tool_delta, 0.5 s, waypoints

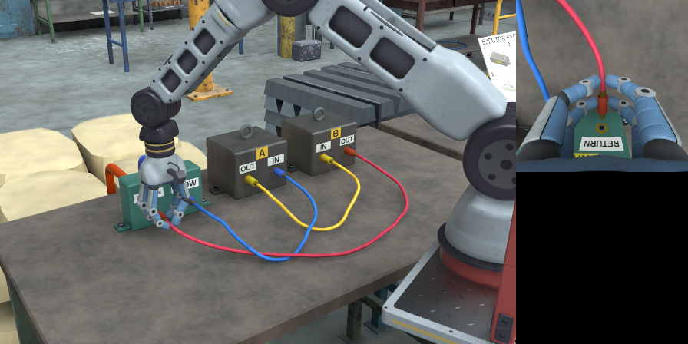R -200 592 1101, 1 100 -1, -80 0 -59, 5, tips 18 -9 147, 18 12 147, -18 14 146, -18 -13 145. Camera 1490, 0 40 91, 100 1 0

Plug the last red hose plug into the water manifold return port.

R491500501500500501495t500530481i500458471m500462476r500537476
